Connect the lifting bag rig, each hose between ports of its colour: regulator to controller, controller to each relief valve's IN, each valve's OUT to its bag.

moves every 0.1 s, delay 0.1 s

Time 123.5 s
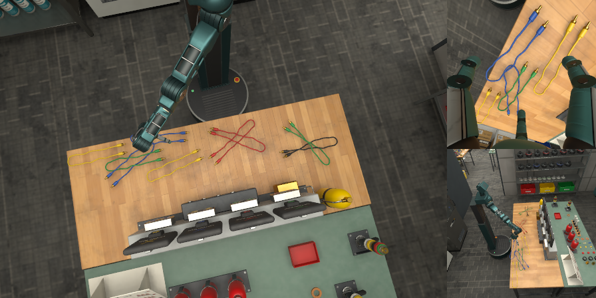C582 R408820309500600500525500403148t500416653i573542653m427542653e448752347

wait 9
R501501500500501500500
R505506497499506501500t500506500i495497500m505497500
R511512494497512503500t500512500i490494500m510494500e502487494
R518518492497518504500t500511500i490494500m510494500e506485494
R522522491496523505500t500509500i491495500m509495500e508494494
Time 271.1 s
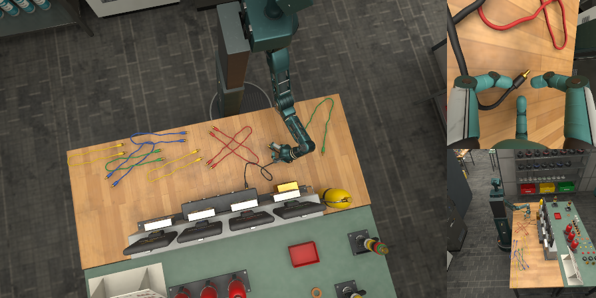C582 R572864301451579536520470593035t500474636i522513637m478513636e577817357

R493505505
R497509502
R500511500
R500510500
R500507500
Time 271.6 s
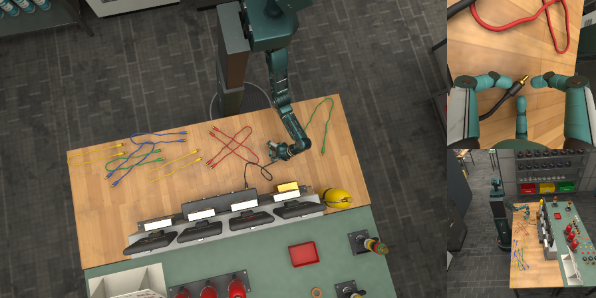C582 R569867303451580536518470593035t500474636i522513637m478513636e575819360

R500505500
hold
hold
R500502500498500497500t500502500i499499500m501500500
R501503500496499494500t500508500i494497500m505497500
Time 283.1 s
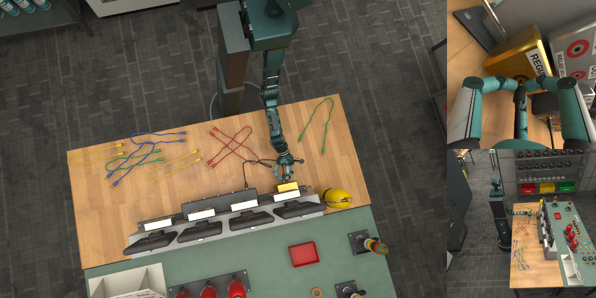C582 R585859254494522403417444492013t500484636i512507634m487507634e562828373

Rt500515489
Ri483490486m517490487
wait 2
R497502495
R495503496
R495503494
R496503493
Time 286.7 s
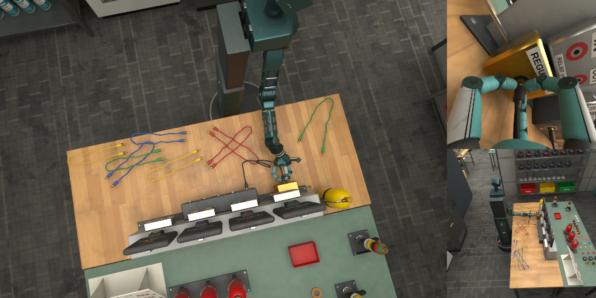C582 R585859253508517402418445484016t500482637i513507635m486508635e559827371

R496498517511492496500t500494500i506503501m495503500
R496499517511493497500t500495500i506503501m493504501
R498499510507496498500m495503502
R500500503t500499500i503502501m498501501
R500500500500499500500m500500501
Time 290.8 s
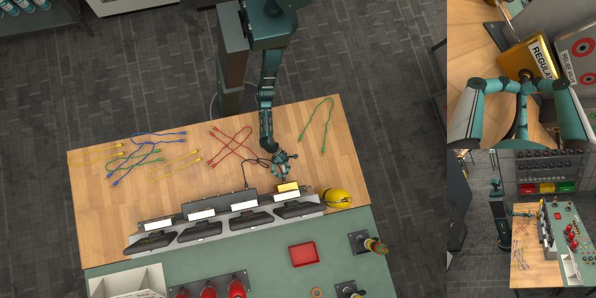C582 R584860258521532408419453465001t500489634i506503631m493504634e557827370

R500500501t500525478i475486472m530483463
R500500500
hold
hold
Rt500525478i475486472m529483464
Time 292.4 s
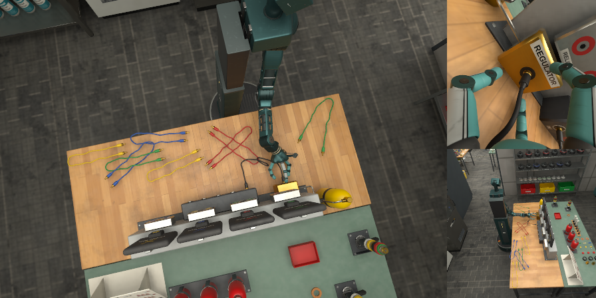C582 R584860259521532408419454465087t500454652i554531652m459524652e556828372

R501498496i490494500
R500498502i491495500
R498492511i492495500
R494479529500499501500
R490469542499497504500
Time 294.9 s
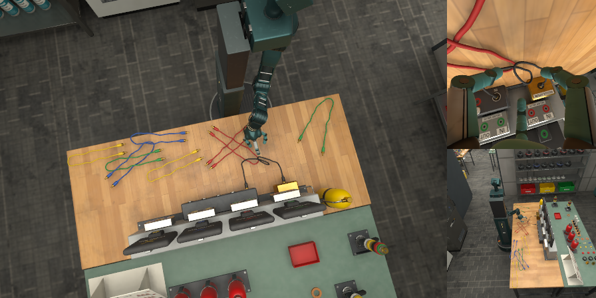C582 R546850302531578446585452479076t500454652i540523652m460523653e553832385

R477506522513484520500
R477506523515484519500
R477505524516484518500
R477504524517485518500
R477503524518485518500
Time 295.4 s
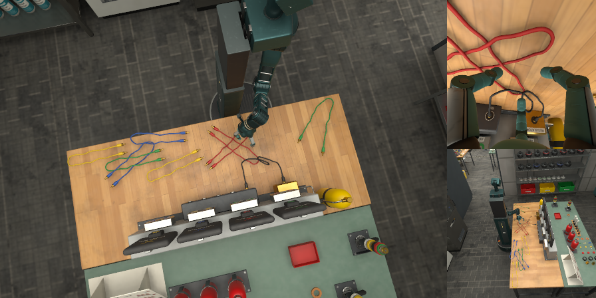C582 R533854316511597476599489501076t500454652i540523652m460523653e553832384

R478502523519485517500
R478500523519485516500
R478498521519486515500
R482497517516489512500
R488497511512492508500
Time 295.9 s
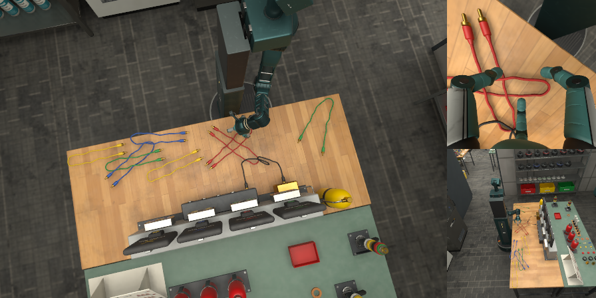C582 R520854328483598510595514528076t500454652i540523652m460523653e554832385

R494498506506496505500
hold
R500500500500500500500
R500500500
B499500500
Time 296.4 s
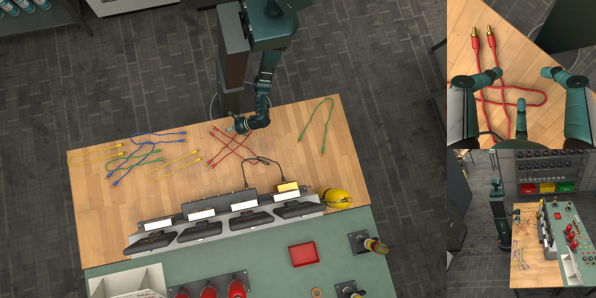C582 R517853331476596517592517535076t500454652i540523652m460523653e554832385

B491500500
B476500500
B461500500
B451500500
B449500500
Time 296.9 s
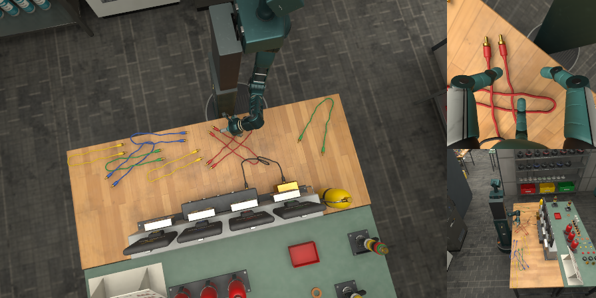C582 R506853329476596516592517535076t500454652i540523652m460523653e545832383

B454500500
B466500500
B482500500
hold
hold
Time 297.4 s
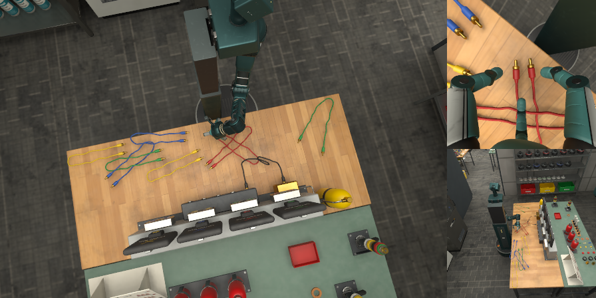C582 R487853324477596517592516535076t500454652i540523652m460523653e524832379

hold
hold
hold
R493499505502499501500
R490498511503499502500
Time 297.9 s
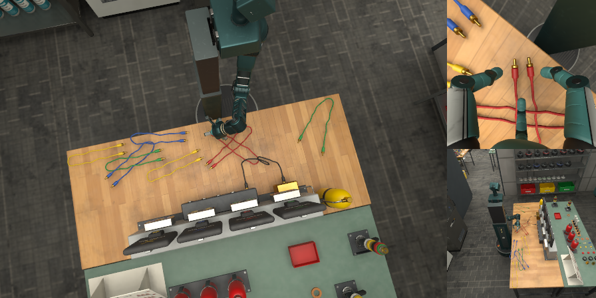C582 R487853325476596517592517535076t500454652i540523652m460523653e524832379

R489500513503499502500
R489502511503499502500
R492502506503499501500
R497501502
R500500500500500500500
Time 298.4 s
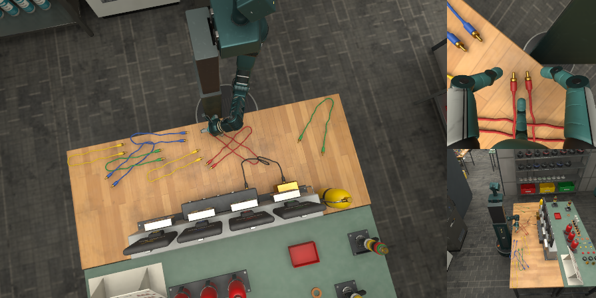C582 R482853330473594522591517538076t500454652i540523652m460523653e524833382

hold
R501502501
R499514502
R498526503
R499525502
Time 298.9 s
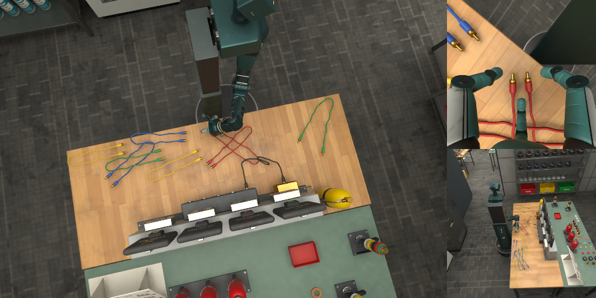C582 R482857330473594522591517538076t500454652i540523652m460523653e524833383

R500517501
R500510500
R499505499
R494502492
R488501486
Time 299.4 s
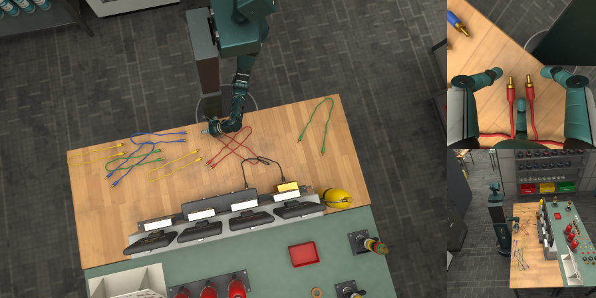C582 R481864330473594521591517538075t500454652i540523652m461523652e524833387

R485500483
R485500482m498501500
R485500482
R487500484
R496499495
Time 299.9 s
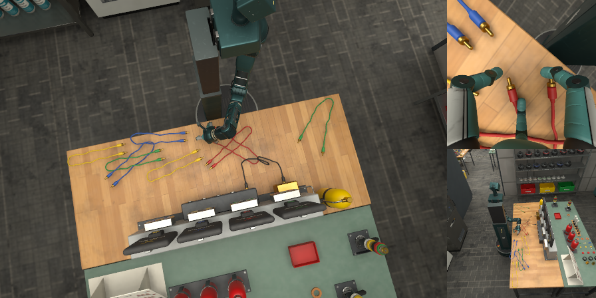C582 R474864321473594522591517538075t500454652i540523652m461523652e521831378

R505496506
R507487508
R505480506
R502485503
hold
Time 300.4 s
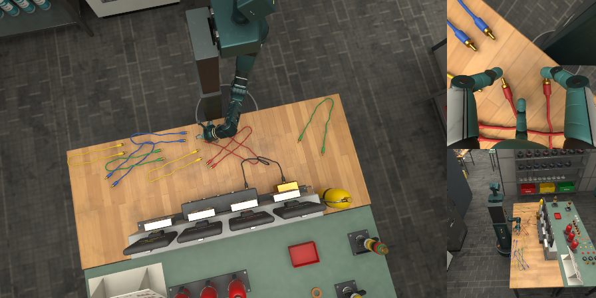C582 R475858323473594521591518537076t500454652i540523652m460523652e521831377

hold
hold
R501489499499502501500t500502499i498499499m502499500
R502481496498506504500t500508493i493496492m507496493
R504490490495513509500t500511488i490494487m510494487
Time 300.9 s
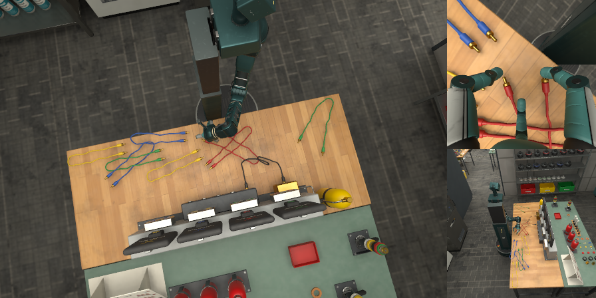C582 R475855322472594521592519535074t500455652i539523652m460523652e521831376

R506504485492519513500t500512486i489494486m511494485
R507510483491521516500t500511491i490494491m510495490
R507511483490521517500i495497496m505497496
R507511484490521517500
R507510486490520517500t500502500i497498500m503498500
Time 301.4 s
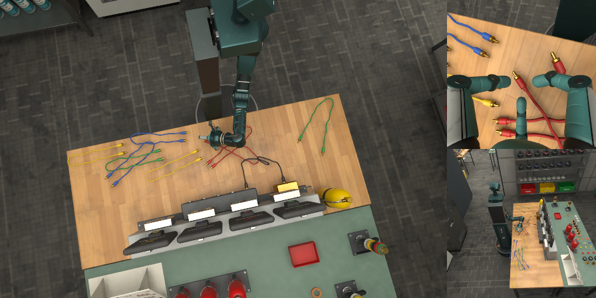C582 R478857314455587520589546497040t500472637i525514637m475515637e524829368

R505508489491516514500t500495504i496498499m503498499
R503506493493511510500t500496502i493496497m507496497
R502503496496506505500t500502499i499500500m501499500
Rt500505497
hold
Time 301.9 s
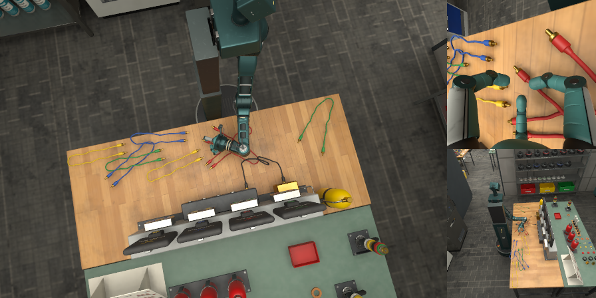C582 R480860310443580521574561472034t500471638i520512636m479512635e526825359

hold
hold
hold
R500501501
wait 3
R494509502
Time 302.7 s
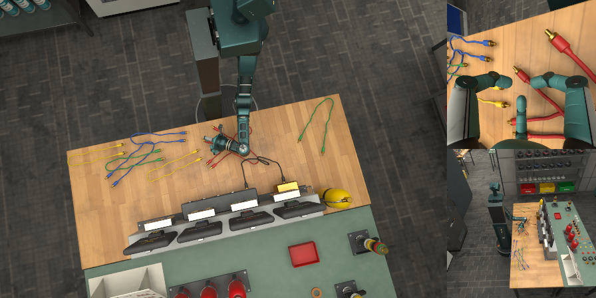C582 R480861310443580521575560472034t500474637i522513637m478513636e526825359

R488518505
R486519506
R488516506
R492511504501500500500
R496507502
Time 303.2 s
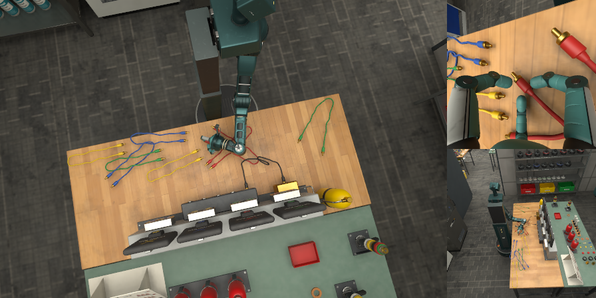C582 R474868312444580521575560472034t500474637i522513637m478513636e524826361

R498503500
hold
hold
R498502501t500505500i495497500m504498501
Rt500511500i491495500m509495501
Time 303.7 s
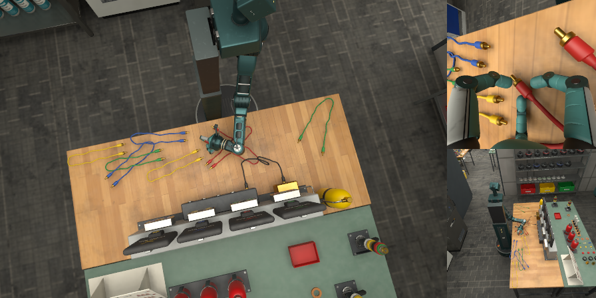C582 R473869313444580521575560473034t500474637i522513637m479512636e524826361

R498503501t500501499i498499499m502499499
R499504501t500503498i495497497m505497497
Rt500504496i493496495m507496495
hold
R500503501
